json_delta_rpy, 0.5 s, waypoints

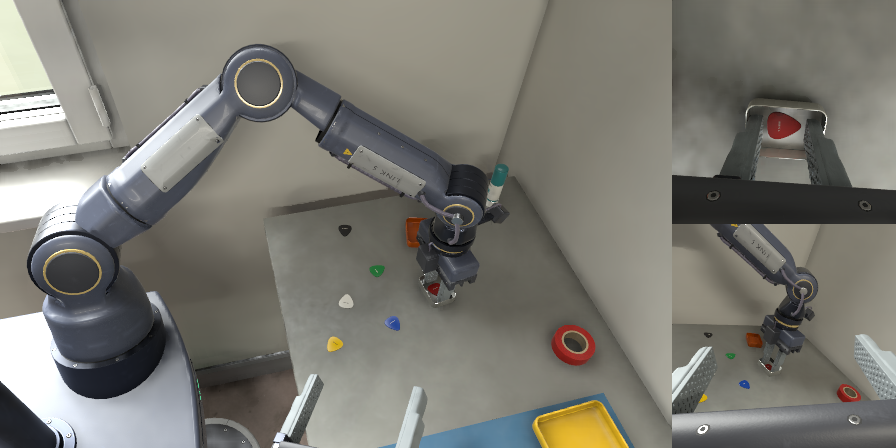R 379 -110 252, 56 83 -7, 77 -49 41, 110. L 591 141 17, 0 0 -100, 14 -99 0, 33. Camera 289 -330 810, 16 62 -77, 97 -23 1

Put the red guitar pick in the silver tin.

{"right": {"position": {"x": -0.8, "y": 0.2, "z": -0.1}}, "left": {"position": {"x": -11.7, "y": 1.3, "z": 62.1}, "rotation": {"roll": -1.1, "pitch": -10.8, "yaw": 0.2}}}
